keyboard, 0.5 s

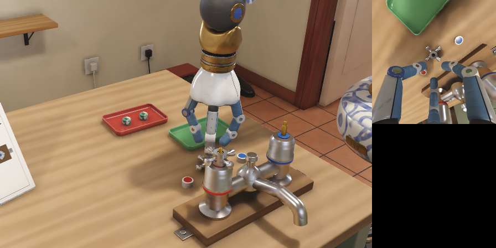R 68 483 780, -1 100 0, 80 0 -60, 36, tips 0 -26 147, 22 13 147, -23 13 146. Camera 556, 2 50 87, 100 -4 0

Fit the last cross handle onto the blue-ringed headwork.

> f22 w4
